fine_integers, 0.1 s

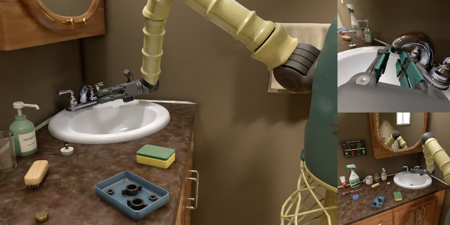R 506 -790 82, 99 0 -10, -3 -97 -24, 24. Camera 1003 316 397, -57 -76 -31, -80 60 1
50602,-78974,8215,-22045,2695,-19935,2395

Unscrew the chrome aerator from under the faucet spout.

50634,-79002,8219,-21985,2482,-19926,0
